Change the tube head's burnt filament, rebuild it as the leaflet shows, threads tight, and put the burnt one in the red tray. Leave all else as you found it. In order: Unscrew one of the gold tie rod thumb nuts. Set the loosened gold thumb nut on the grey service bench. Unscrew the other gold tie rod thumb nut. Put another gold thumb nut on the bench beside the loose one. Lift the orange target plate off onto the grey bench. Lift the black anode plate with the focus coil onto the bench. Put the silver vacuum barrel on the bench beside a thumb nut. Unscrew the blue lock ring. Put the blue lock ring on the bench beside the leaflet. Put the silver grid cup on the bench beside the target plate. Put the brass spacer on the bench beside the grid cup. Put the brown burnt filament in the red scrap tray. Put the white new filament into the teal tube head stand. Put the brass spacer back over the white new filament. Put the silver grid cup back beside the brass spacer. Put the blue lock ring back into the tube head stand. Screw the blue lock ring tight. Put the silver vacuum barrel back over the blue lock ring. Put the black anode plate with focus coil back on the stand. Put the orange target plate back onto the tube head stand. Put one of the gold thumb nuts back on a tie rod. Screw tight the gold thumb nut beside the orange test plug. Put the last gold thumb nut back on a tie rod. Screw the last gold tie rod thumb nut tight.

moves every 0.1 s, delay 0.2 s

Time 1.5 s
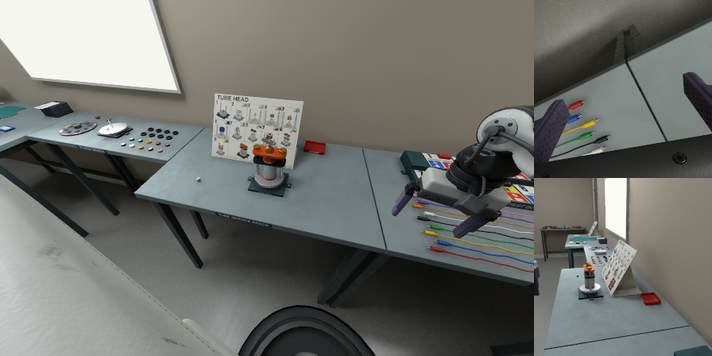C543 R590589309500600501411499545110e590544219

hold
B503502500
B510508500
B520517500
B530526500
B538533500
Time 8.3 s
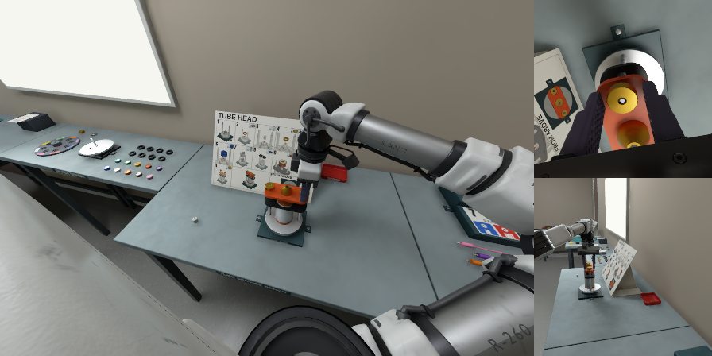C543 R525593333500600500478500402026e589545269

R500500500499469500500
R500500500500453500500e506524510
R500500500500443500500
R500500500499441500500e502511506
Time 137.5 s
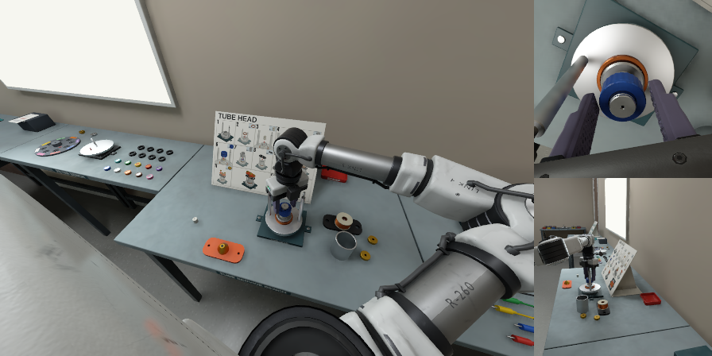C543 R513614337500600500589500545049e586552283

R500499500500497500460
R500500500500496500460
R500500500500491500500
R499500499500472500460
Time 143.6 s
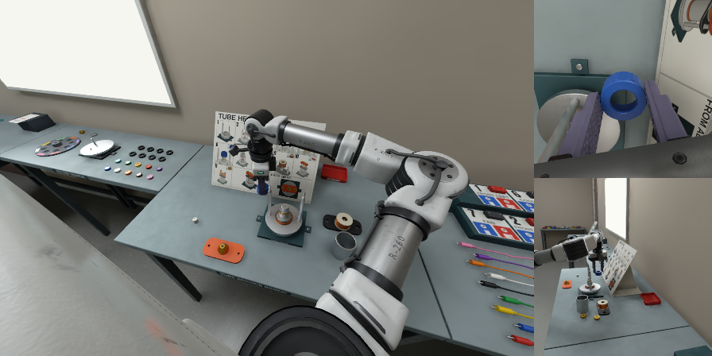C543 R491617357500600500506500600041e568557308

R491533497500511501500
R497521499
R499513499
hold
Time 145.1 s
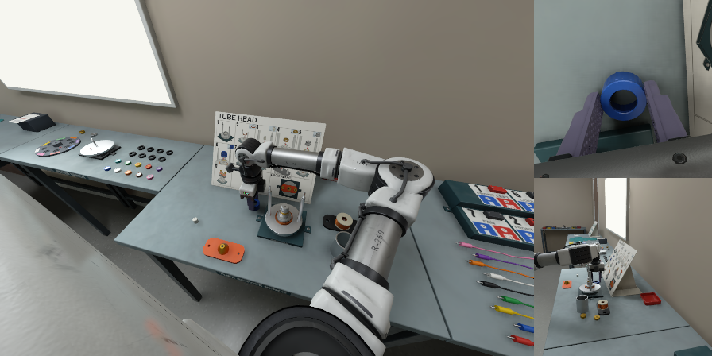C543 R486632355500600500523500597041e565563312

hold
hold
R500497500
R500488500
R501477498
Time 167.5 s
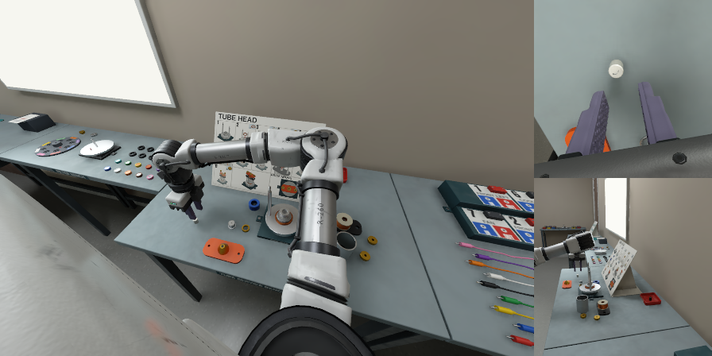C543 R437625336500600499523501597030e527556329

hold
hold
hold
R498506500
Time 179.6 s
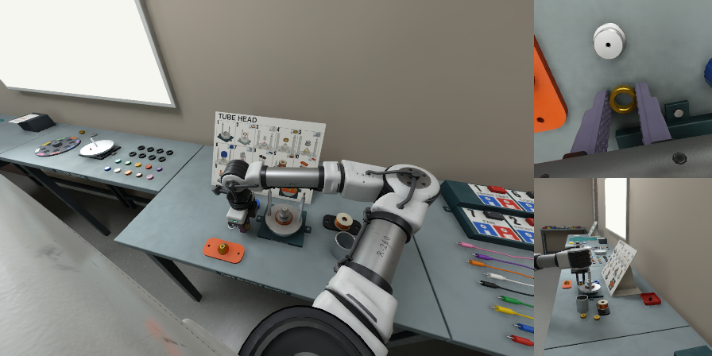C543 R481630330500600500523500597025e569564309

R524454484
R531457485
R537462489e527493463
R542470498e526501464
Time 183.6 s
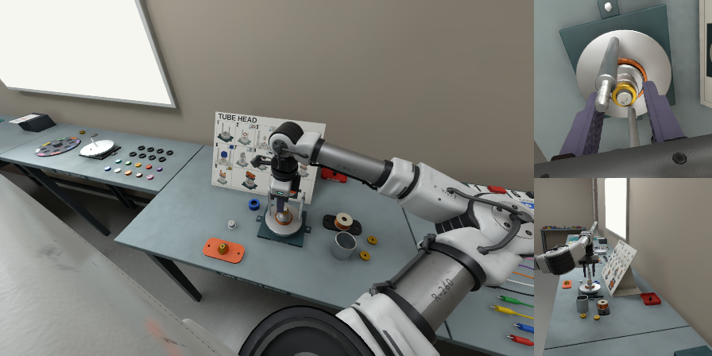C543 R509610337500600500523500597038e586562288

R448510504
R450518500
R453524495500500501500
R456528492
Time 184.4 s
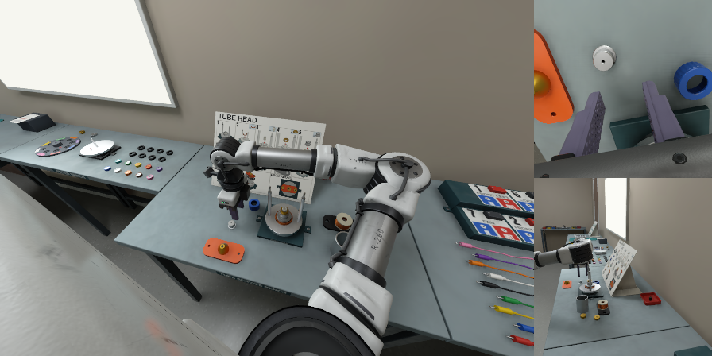C543 R472623335500600500523500597038e561562315

R493510497
R497505498
hold
hold
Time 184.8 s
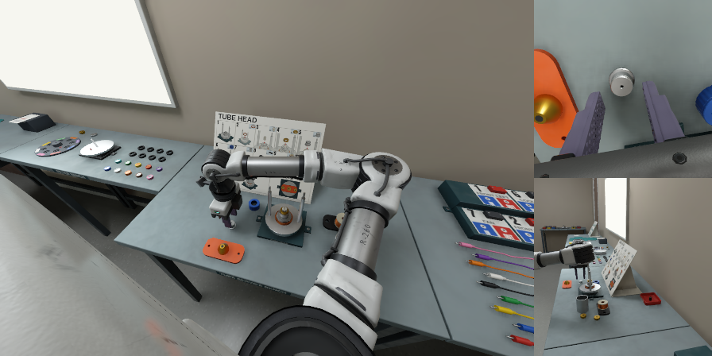C543 R469628333500600500523500597038e558564318

R500500500
hold
R500501500
R500507500
R500512500e499510502
R499514500
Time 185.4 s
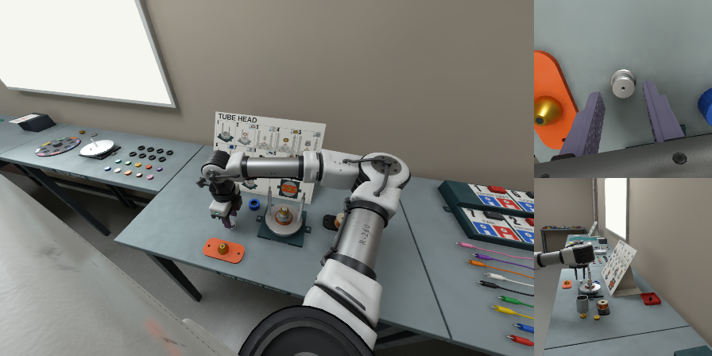C543 R469629333500600500523500597038e558564318

R499512500
R500508500
R500505500
hold
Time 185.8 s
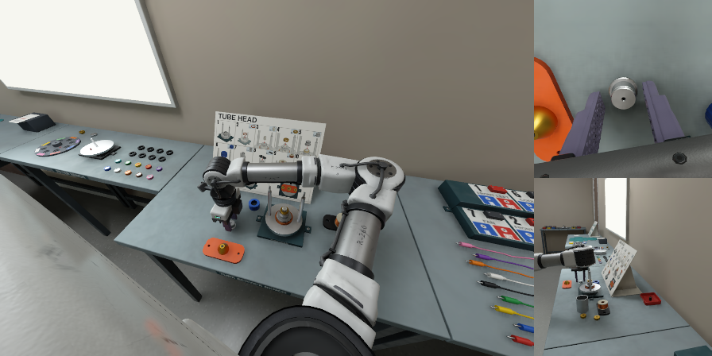C543 R468633333500600500523500597038e558567318

R500501500
hold
hold
R500500500500500500478
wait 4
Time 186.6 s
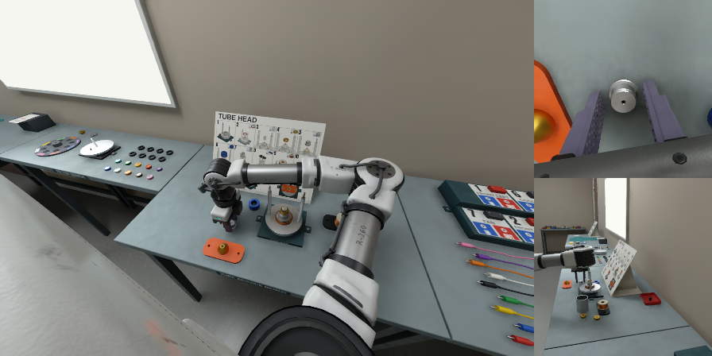C543 R468634333500600500523500597038e558568318

hold
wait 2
R501496499500500500493
R503487497500500500504
R508476494
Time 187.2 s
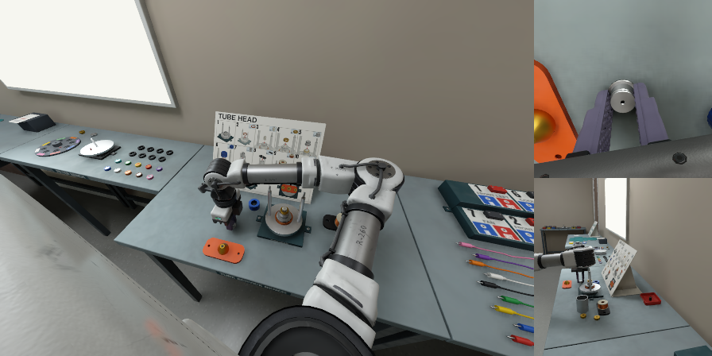C543 R468634333500600500523500597022e558568318

R515467489
R522461485
R527458483
R530458485
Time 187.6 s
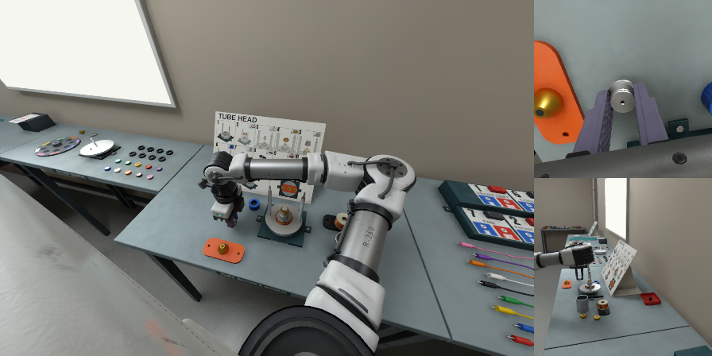C543 R472626331500600500523500597022e561563315

R534460488
R538463492
R543467498
R546475506e526504467
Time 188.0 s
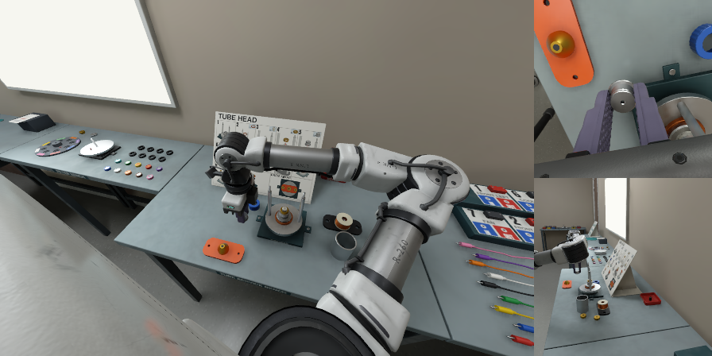C543 R483609325499600500523500597022e572556304

R547486513e523507469
R544500519e518499470
R538513523e513499477
R527521521e508505488
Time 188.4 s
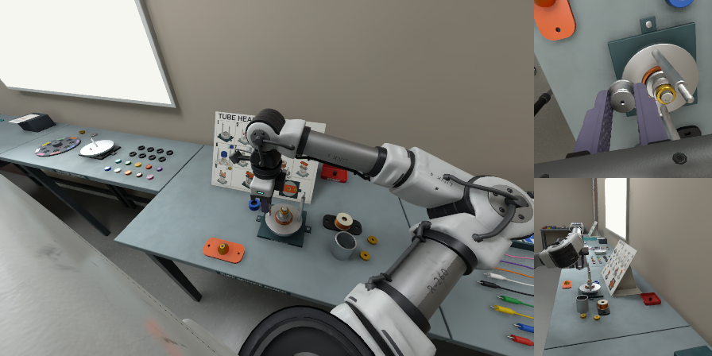C543 R503599328499600500523500597022e585556288

R516523515
R507519508
R502512503
R500506500
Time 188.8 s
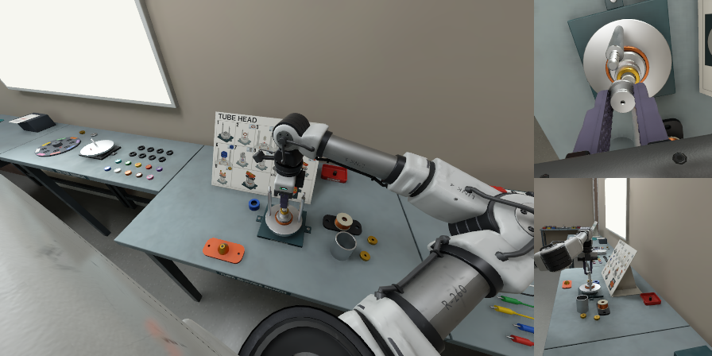C543 R512606335499600500523500597022e587558284

hold
hold
R499500500
hold
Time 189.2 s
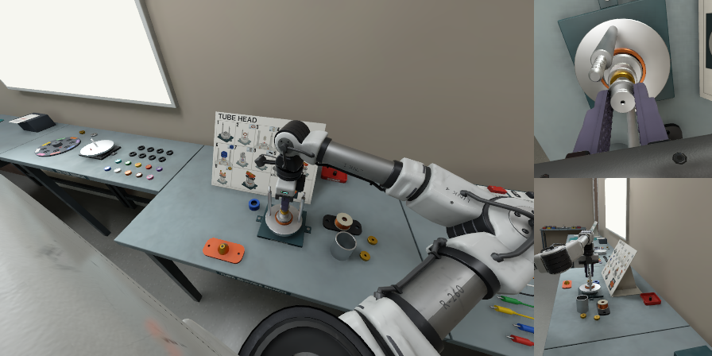C543 R513609336500600500523500597022e588560285

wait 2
R500501500
R501503500
R501505500
R500506499
R500506499
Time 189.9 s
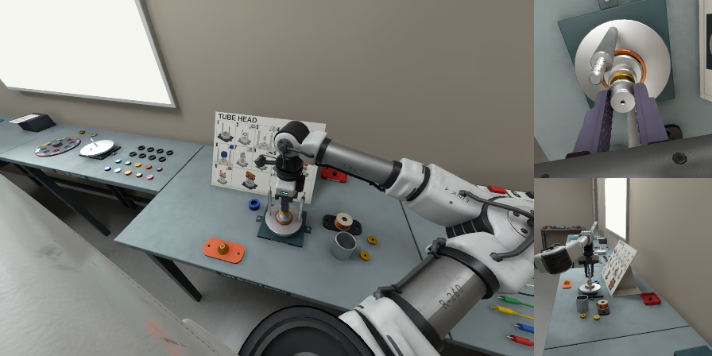C543 R513610336500600500523500597022e588561285

R500505500
R500505501
R500505500
R500504500
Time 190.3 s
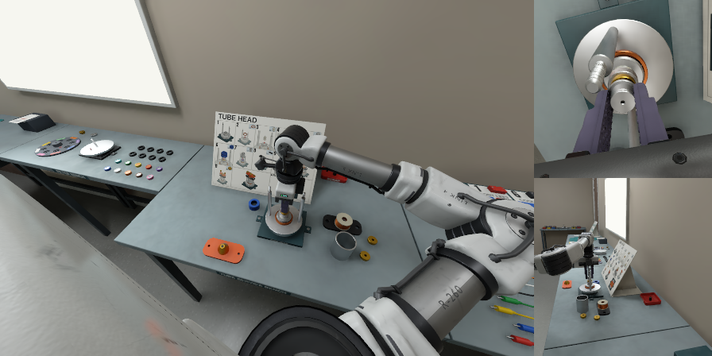C543 R513612336500600500523500597022e588562285

hold
hold
R500501500500500500529
hold
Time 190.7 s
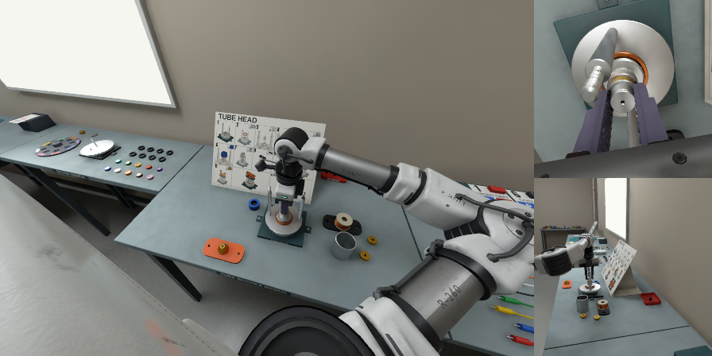C543 R513613336500600500523500597022e588562285

hold
hold
hold
hold
hold
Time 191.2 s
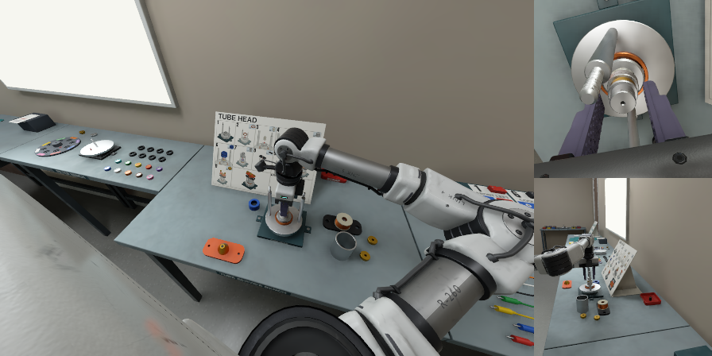C543 R513614336500600500523500597046e588562285

hold
R499498500
R496493500
R488490502
R477491506
R466496512
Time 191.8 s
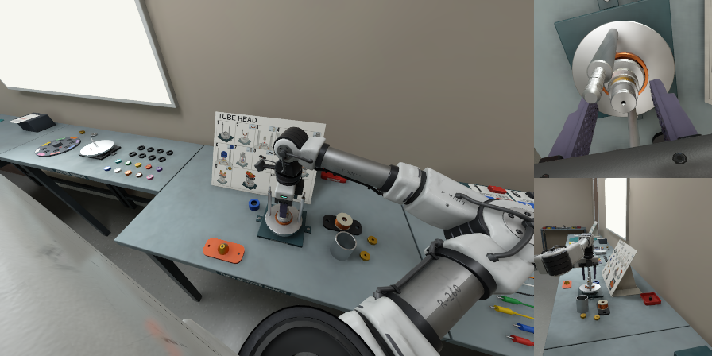C543 R512612336500600500523500597051e587561286

R459500519
R458505526
R461510532500500500500
R469518532
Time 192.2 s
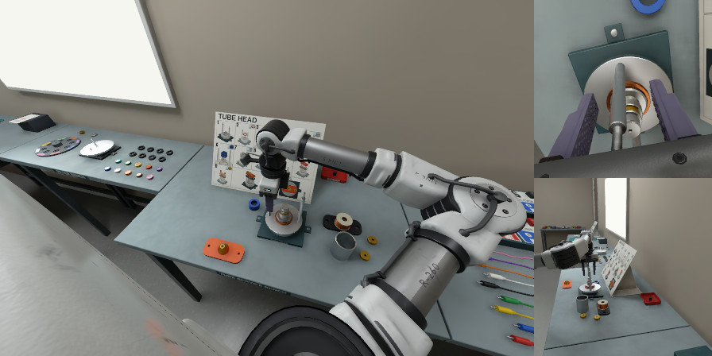C543 R498611341500600500523500597051e576558300

R479527529
R488529521
R494526513
R498518506
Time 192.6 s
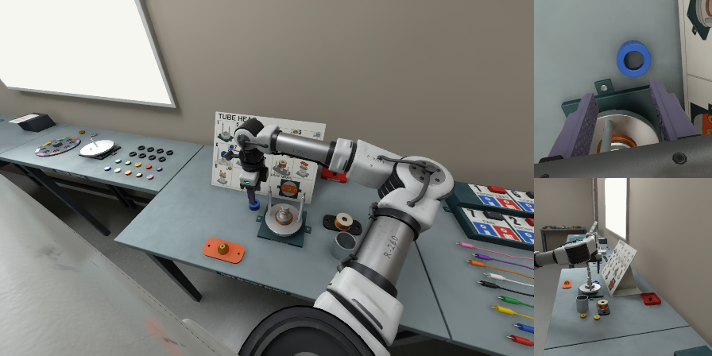C543 R487617352500600499523501597051e568560310

R500512502
R500506500
R500503499
hold
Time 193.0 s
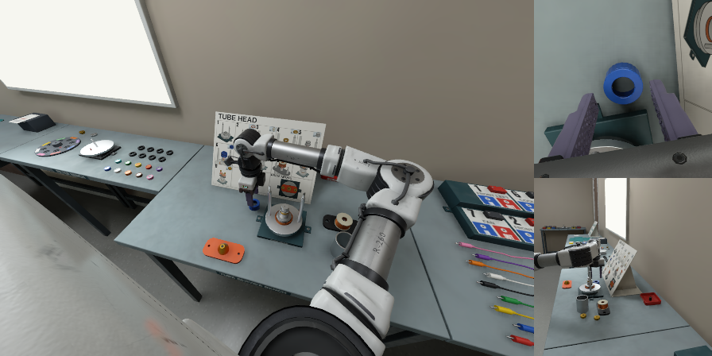C543 R486625355500600500523500597051e566565312

hold
hold
R500506500
R500512500
R500514500
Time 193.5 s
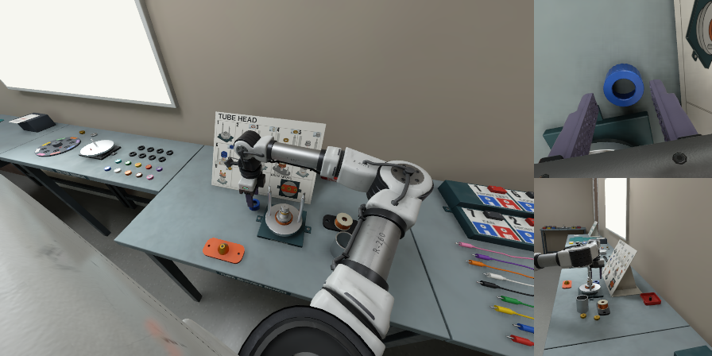C543 R486626355500600500523500597051e566565312

R500512500
R500508500
R500506500
hold
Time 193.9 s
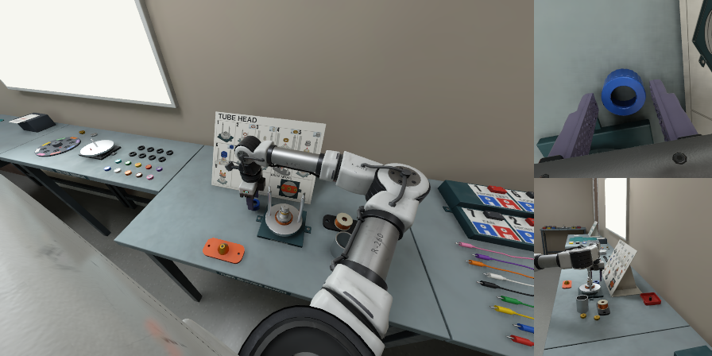C543 R486631355500600500523500597051e566567313

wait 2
R500500500500500500460
R500500500500500500460
R500500500500500500460
hold
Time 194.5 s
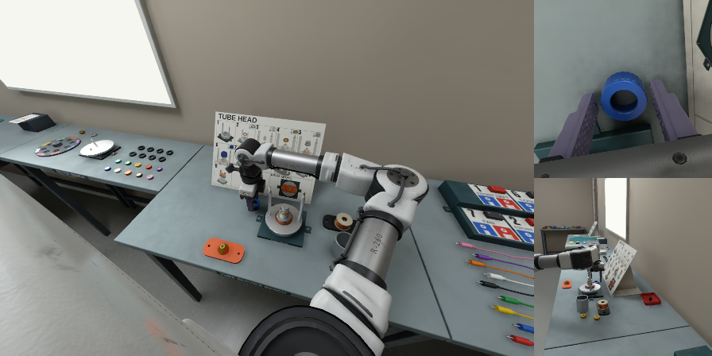C543 R486632355500600500523500597051e566568313

R500500500500500500460
R500500500500500500490
R500498500500500500490
R501490501500498500490
R505479502500494500500
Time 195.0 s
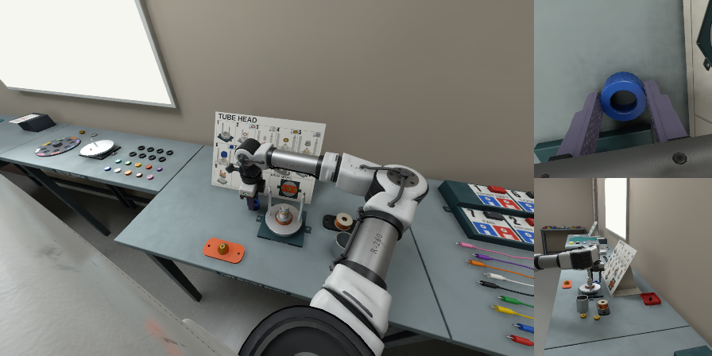C543 R486632355500600500523500597041e566568313

R515467503500487500500
R525461504500482500500
R533458501499478500500e517489481
R537459497499477499500
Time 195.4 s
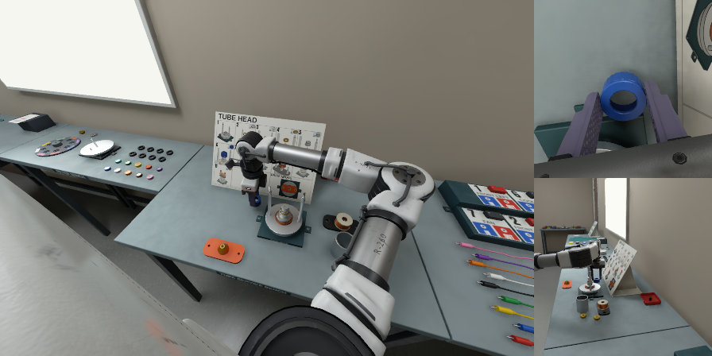C543 R489623356500600500511500599041e569563309

R538461488500476499500
R536464479500476500500
R531472467500477500500
R524481460499478500500e523493464
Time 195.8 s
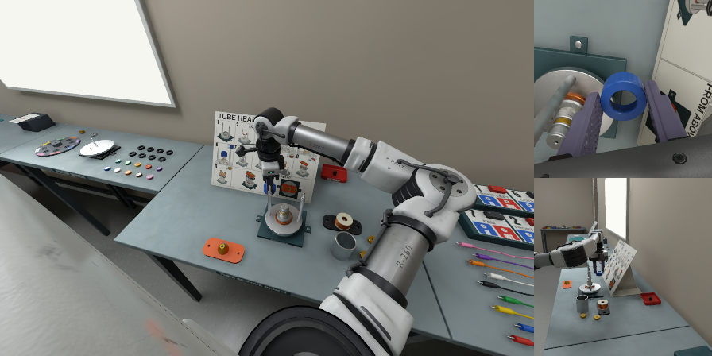C543 R504606354500600500479500598041e578559299

R513496460499480499500e518489467
R506508467499483499500e514495475
R501518479499490500500e509505487
R500521491499496501500
